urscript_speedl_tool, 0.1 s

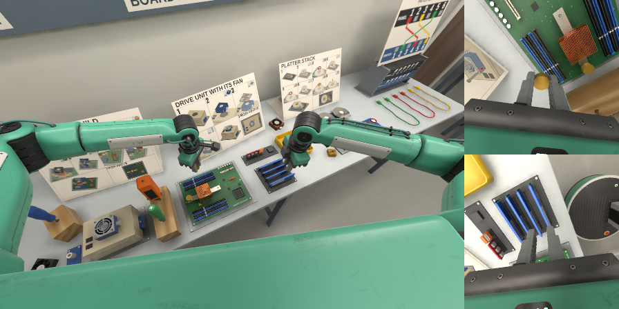R 214 582 369, 0 100 1, 18 1 -98, 18. L -143 609 381, 0 100 -2, -33 -1 -94, 23. Base. Camera 1583, 0 81 59, 100 0 0

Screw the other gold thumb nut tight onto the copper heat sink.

speedl(in_tool([0.000, 0.000, 0.000, 0.00, 0.00, 0.00]), a=5) # right
rq_move(214) # right
speedl(in_tool([0.232, 0.029, 0.135, -0.07, 0.03, -0.19]), a=5) # left
rq_move(255) # left
set_base([0.000, 0.000, 0.00])
